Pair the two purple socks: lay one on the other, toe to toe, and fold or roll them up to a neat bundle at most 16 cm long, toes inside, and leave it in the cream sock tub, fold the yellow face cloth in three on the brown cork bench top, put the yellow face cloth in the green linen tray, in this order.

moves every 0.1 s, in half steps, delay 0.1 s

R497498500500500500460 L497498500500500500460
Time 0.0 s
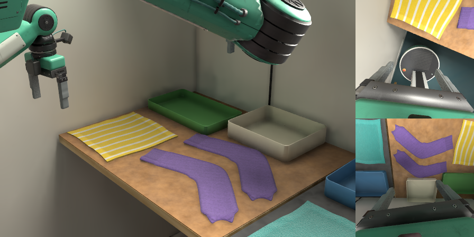C524 R545581522500600500422500563110e536542430 L413614532499600500577501437110e347594477

R490506501501514499460 L506500503500496497460
R477520502503534500460 L518500507500488494460
R469534502504550501460 L536502518499476493460e535502511
R463540502506560500460 L555504528500466492460e539508532
R460544505504564499460 L570504535502458487466e537510547
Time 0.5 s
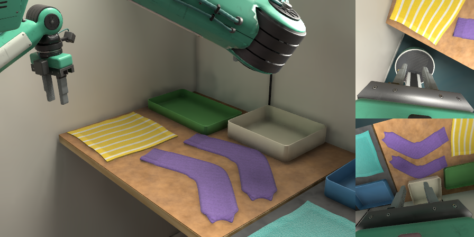C524 R540588522501600503448497586029e533548429 L422615536504600500587497451022e354594480

R460544505504566499500 L578504538500452483500e540508547
R460542505506566500500 L583504540499448482500e544504546
R460542502506566500500 L583504540500448483500e540504550
R460544502506566500500 L587504541500448483500e536502560
R462542504507566499500 L584504541500448483500e540498550
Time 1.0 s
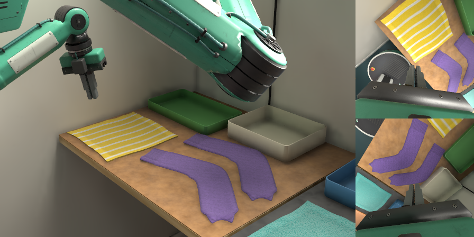C524 R530601523504600507508493599003e526559428 L445617547517598506599484496004e364596494

R462544504507566499500 L584504544500448483500e542496549
R462542504506566500500 L583504543500450483500e539496549
R460542502506566500500 L577502540500452483500e539492543
R460544502506566500500 L570502535502454484500e535490542
R463540502506562500500e470526504 L557502528502464487500e526492544
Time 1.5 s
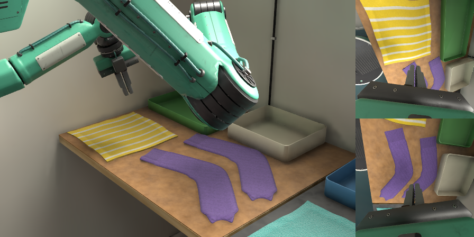C524 R520613524509599509565488575003e514571427 L467618558525595517586470540004e375594506

R469536502504554499500e480518505 L539500521502476490500e521494530
R479522501503538500500 L521500513500486494500e514496512
L507498504500494497500
R496500499
hold
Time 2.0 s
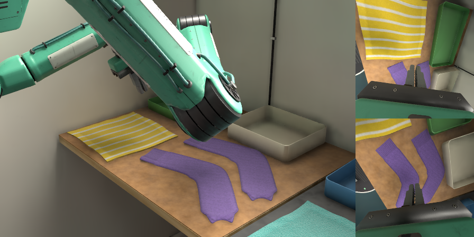C524 R515619525511599508583486554003e511574427 L473619561527594521579466551004e378593510

hold
hold
R497496500
R496494501 L494498500
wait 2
L497498500
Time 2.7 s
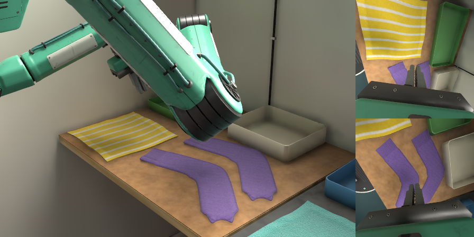C524 R515618525511599508583486554003e511574428 L472619561527594521579466550004e378593509

hold
hold
Le493500521
Le488500531
hold
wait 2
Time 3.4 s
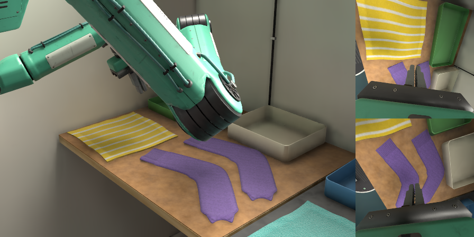C524 R515618525511599508583486554003e511574428 L472619562527594521579466550004e376593513

hold
B505494501
L497498500 B514484504
B524473507
R508504500500500500500 B532465509
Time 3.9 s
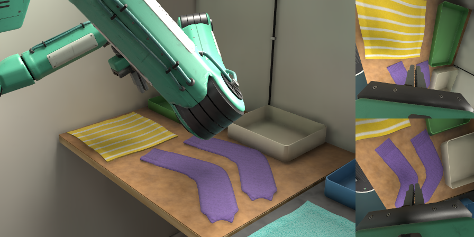C524 R519618526511599509583486555003e519574430 L476618562528594521579466551004e384593513

B536459510
B536459510
B533463510
B526471508
B517480505
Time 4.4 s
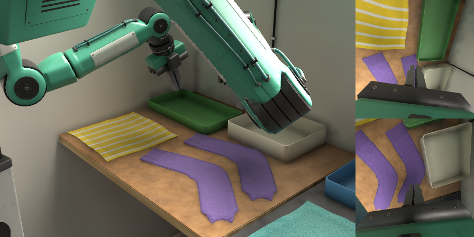C524 R546619532510599509581486558003e547574436 L502619567526594522577466554004e408593515

B507492502
hold
hold
hold
R504502499
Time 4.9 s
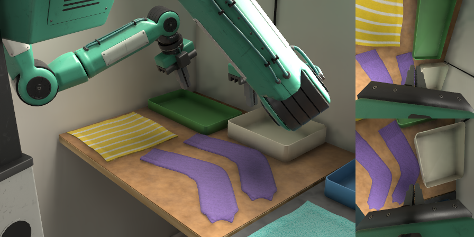C524 R548618533511599509580486558003e549574436 L504618568526594522577466554004e411593515

hold
hold
hold
hold
hold
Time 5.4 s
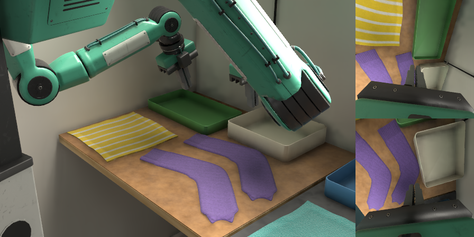C524 R549618533511599509580486558003e550574436 L505618568526594522577466554004e411593515

R497518506 L503518497496500504500
R496542510 L510542493493500510500
R493568518 L516568490487500515500
R491586522500502500500 L519586488484500518500e536484529
R495586521 L517588492486500517500e526484544
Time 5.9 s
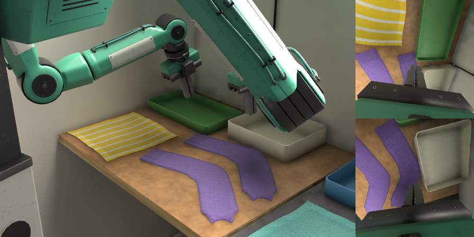C524 R548630536511599509580486558003e546577439 L507630566518597515579477557004e417591517

R500580517 L516578499490498510500e525486534
R503564511e491504520 L511564503e521490519
R504550507e505494517 L507548504499500501500
R506524503e508492511 L503526503
R500506500
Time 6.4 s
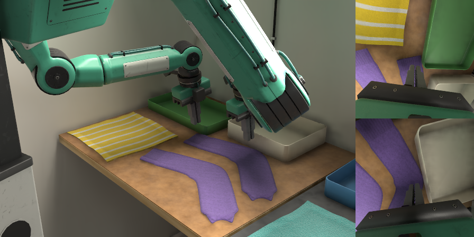C524 R550649540511599508581486557003e544578444 L511649567510599509580487558004e421588523

hold
hold
hold
hold
hold
L499498499
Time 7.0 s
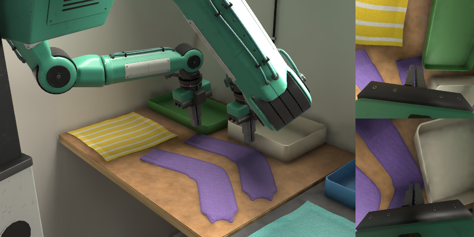C524 R550649540511599509581486557003e544578444 L511649567510599509580487558004e421588523

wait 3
R503506503 L503506503
R508522509 L507522507
R511534512 L510534510
R510540510 L508540509
R507536507 L504538504
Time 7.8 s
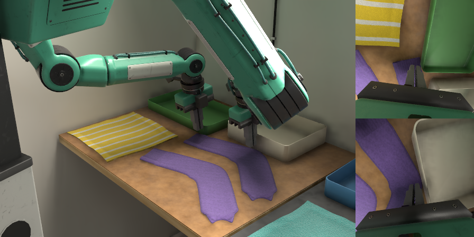C524 R552655542511599508581486557003e542578447 L513655568510599509580487558004e425587524

R503532503 L501534501
R499524501 L500526500
R497526497 L499520499
R494528494 L490526493
R486532488 L479532484
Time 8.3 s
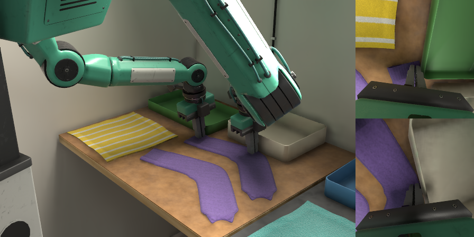C524 R553659543511599509581486557003e541578449 L514659569511599510580486558003e427585525

R479536481 L467536474
R471538475 L457540467
R469540471 L455542468497500503500
R474540473 L461546474
R482542478496500501512 L471546484497500506513
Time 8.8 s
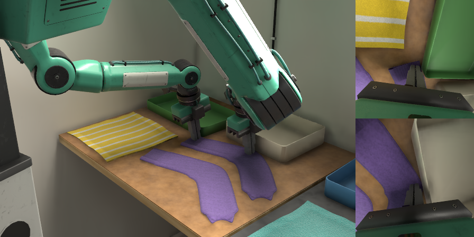C524 R550659541512599511581484557001e541579446 L510660564513599511580483558002e420589520

R493542487 L482546493
R499542493494500503518 L487548498496500507513
R504542496 L494546503
R506542497496500501511 L496544504496500504515
R508540500 L498542507
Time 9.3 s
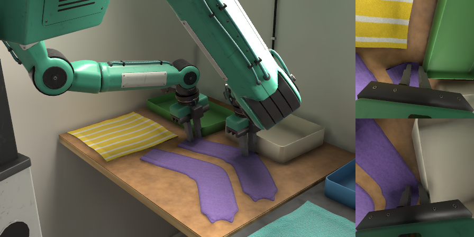C524 R550658541511599510581485557023e541579448 L510659565512599510580485558025e422588522

R507540499497500500510 L497542506500500503513
R507538499
L491540503
L491540503501500499500
hold
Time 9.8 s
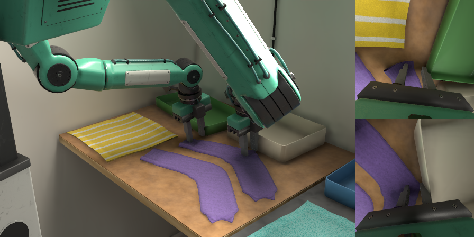C524 R550658542510599509580486558027e541578449 L511659565510599508580487558038e424588522

L489542500
R506536497
hold
R506538497 L490544501
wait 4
L490542501
hold
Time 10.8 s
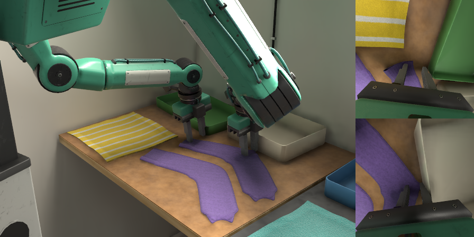C524 R550658542510599509580486558029e541578449 L511659565511599508580487558038e424587522

hold
L490544501
R501540496
hold
hold
R499518493 L489526500
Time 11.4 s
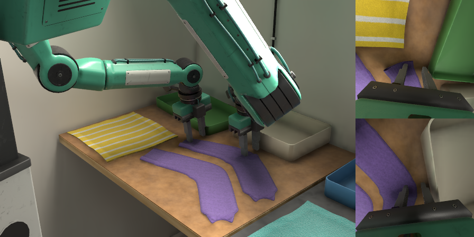C524 R551658542509599508581487558033e541578449 L511659565510599508580487558037e424587522

R497496489 L486508497
R493472481500490497500 L483488494501502499500
R489450469499478499503 L480466491503508500497
R488450442497464500500 L478452483503528500500
R490470415496452501500 L478458480501548504500
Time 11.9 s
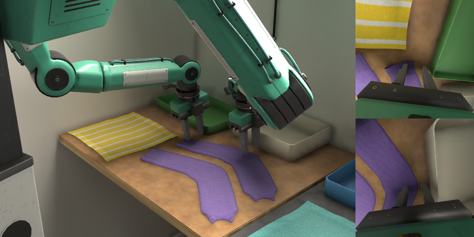C524 R550651537509599508573488567037e548576439 L508654564510599508583487554035e418591520

R495488397494444503500 L482478484501556507500
R498496388493442504500e537464412 L490492490498558507500
R499500384490442504500 L492498494498560507500
R498500383491442503500 L492496494498560507500e495490544
R498498385493444504500 L489498491500558508500
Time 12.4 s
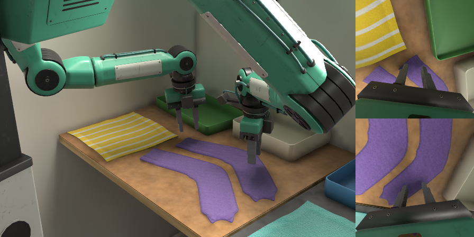C524 R549648508503600505530494595037e559564415 L505649561507600503600493503035e413590529

R499496395493450504500 L490496493500558506500
R500498417494460503500 L490496493498560507500
R498500443496472501500 L492498494498556507500
R496500473497486500500 L494500497499534504500
hold
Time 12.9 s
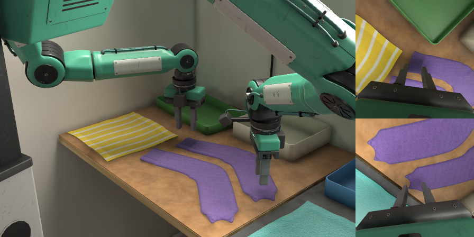C524 R549648486500600501493499600037e564554402 L503649559500600500588500452035e413587536

hold
hold
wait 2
R500500500 L499500499
hold
R499500499
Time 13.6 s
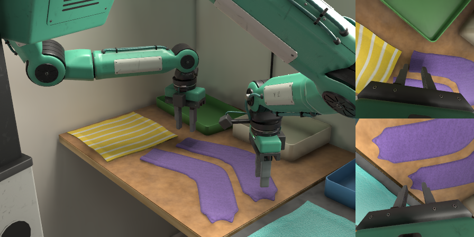C524 R549648485500600500492500600037e564554402 L503649559500600500587500451035e413587536

hold
hold
R497502500 L497502500
R500512503 L497512500
R501522504 L499522499
R503530506 L500532500
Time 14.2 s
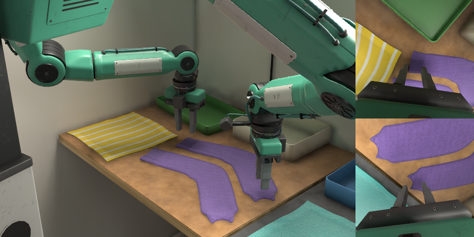C524 R550651486500600500492500600037e563556403 L503651559500600500587500451035e413587536

R503534503 L499536501
R501538501 L497540500
R499538501 L497540500
R497524500500500500500 L497526500
R497510500 L497512500
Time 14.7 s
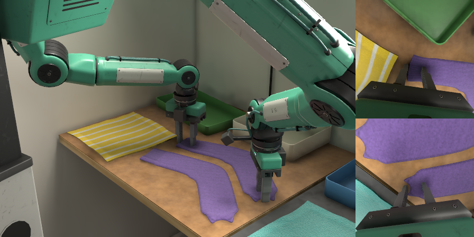C524 R551659487500600501492499600036e561559406 L503660559500600500587499451035e415587535

R497508497 L494510500
R497506497497500500492 L497508500501500501493
R497504503 L499506499
R496504504497500500490 L500506497501500501490
R496504507 L503504494501500501490
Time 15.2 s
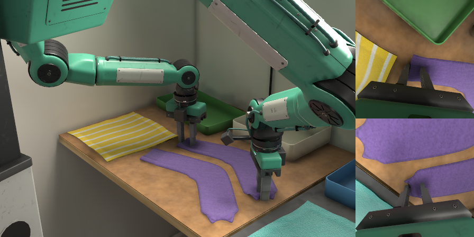C524 R550659488500600501492499600018e561560407 L504660559501600500587499451018e416587534

R497504506499500501492 L503504494500500503493
R497502508 L506504494
R497502508500500500495 L506504494500500500495
R497502508499500499495 L504504493500500500495
R497502508 L503504494
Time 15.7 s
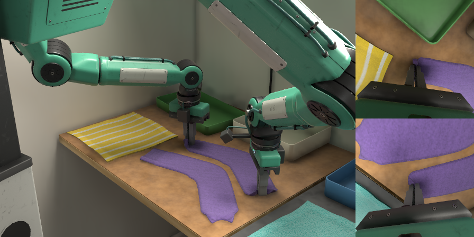C524 R550659490500600500492500600003e561561408 L506660557500600500587500451004e418587534

hold
hold
hold
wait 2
R497480500 L497482497
R496458499 L494458494
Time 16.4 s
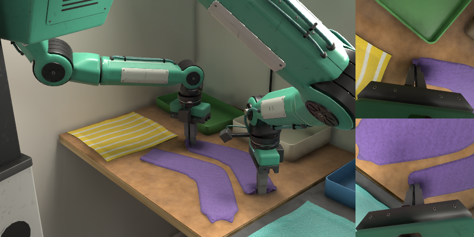C524 R550658490500600500492500600003e561561409 L507659557500600500587500451004e418587534

R490440493 L487440493
R483434486 L480436488
R478442483 L476442484500502500500
R476456484 L475454485
R485474490 L483476491
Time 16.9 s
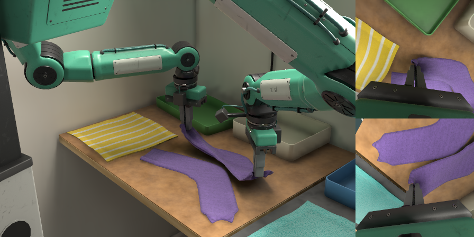C524 R546643487500600500492500600003e564554403 L502644554500600500587500450004e411589533

L494492497
R499498499
hold
hold
hold
hold
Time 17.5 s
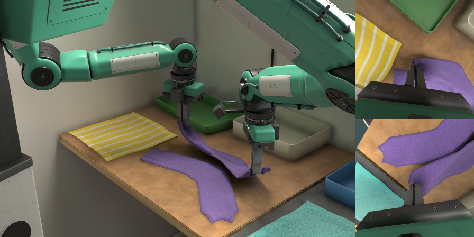C524 R545642487500600500492500600003e565553402 L502643553500600500587500450004e411589533

R497498500
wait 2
R478492483 L478492485
R455488465 L458490471500502500500
R440494452 L444496462500504500500
R433506448 L441506459
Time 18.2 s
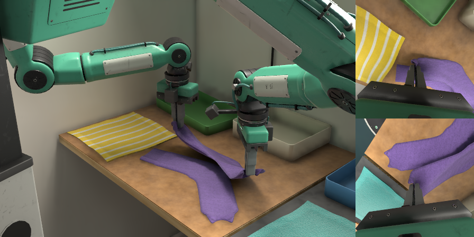C524 R538641480500600500492500600003e564552398 L495642548500600500586500449004e403592531

R439524451 L444524462500502500500
R448538458 L453538468500502500500e451510486
R460544470 L462546475500502500500
R469544477500502500500 L471546481
R478544483 L479544487
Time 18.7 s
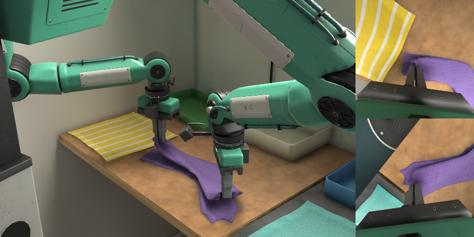C524 R525651470500600500493500600003e559556394 L483652540500600500585500447004e391594526

R483542488500500500517 L485542490500500500516
R490524493 L492524494
R496506499 L494508497
hold
R499498499500500500512 L496498501500500500512
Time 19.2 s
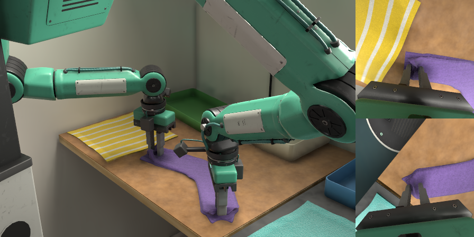C524 R523657468500600500493500600020e557559394 L481658539500600500585500447020e390595524

R500498489 L489498505
R499498479500500500508 L480498511500500500508
R498492474 L476492512
R499484476501500499504 L476484512
R499476490 L481474510
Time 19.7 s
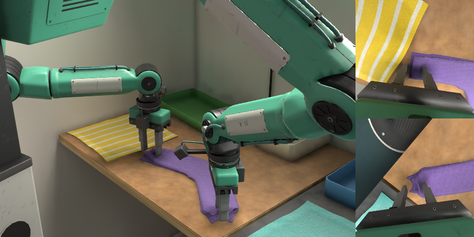C524 R524655464500600500493500600044e558555390 L477656541500600500585500447040e386595526

R499472504500500500500 L484468510500500500494
R498478518 L483468511
R498486524 L479470512
R495494515 L484480507
R496496504
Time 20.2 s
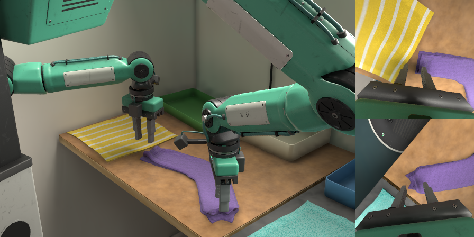C524 R523651467500600500493500600044e559555392 L473649544500600500585500447034e381594528

R497498500
hold
hold
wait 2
R497500500500500500506
R497514497506500500500
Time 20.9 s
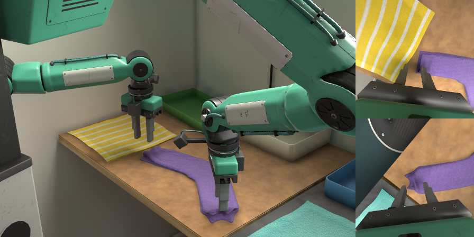C524 R523651467500600500493500600044e559555392 L473649544500600500585500447034e381594528

R496528493508500500500
R496538493511500500500
R496540499511500500500
R496528501
R496512501503500500500
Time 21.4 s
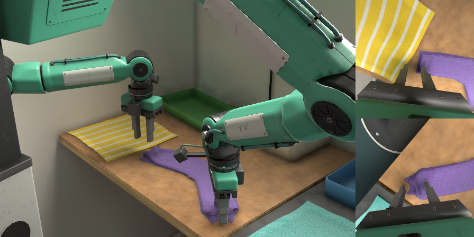C524 R523659466500600508493492599050e556557390 L473649544500600500585500447034e381594527

R497510500
R497508500501500501490
R496506504
R497504514503500500491
R495502515
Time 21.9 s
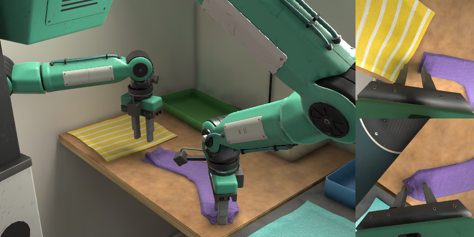C524 R523659467500600508493492599032e556557390 L473649544500600500585500447034e382594528

R497502511501500499490
R497502511
R497502508500500500490 L497498500
R498504510
R498504510499500501494
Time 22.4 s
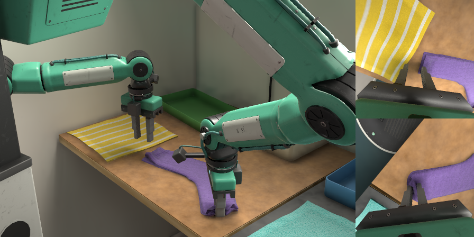C524 R523659470500600509493491599011e556559392 L473649544500600500585500447034e381594528

R497504511500500500494
R498504510
hold
hold
R499504501500500500490
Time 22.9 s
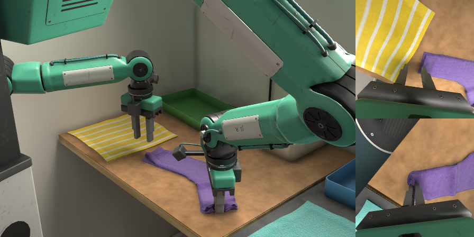C524 R522659472500600509493491599004e556560393 L473649544500600500585500447034e381594528

hold
R499500501 L496498501501496499500
R496482507499496499500 L479498510501478499500
R490460518499490499500 L459498520500458500500
R485442531497486500500 L447498526500444500500
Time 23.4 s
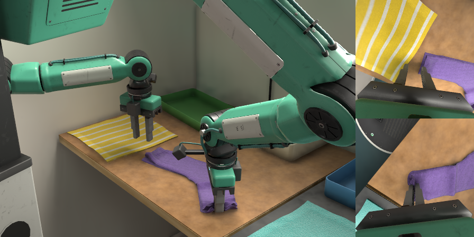C524 R522657474500600509490491599004e557559394 L470649545500600500590500457034e378595525

R481434541497482500500 L441498529499438499500e464502468
R476442553499474499500 L441498529499438499500
R473452562497466497500 L443498530500436500500
R470462567496462499500 L443500530500436500500
R470468570496462499500 L440500530499436501500
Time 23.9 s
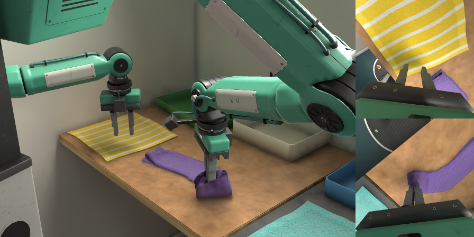C524 R516642487499600506467494594004e559562407 L455648553501600500599499515034e369595514

R469480572497462497500 L427502537500438500500
R468494573499462499500 L411506544501438501500e465494467
R468508573499462499500 L399508550501438501500e461492471
R468518573497462497500 L399510553500440500500e468492473
R469526572497462497500 L414510544500450500500e478494477
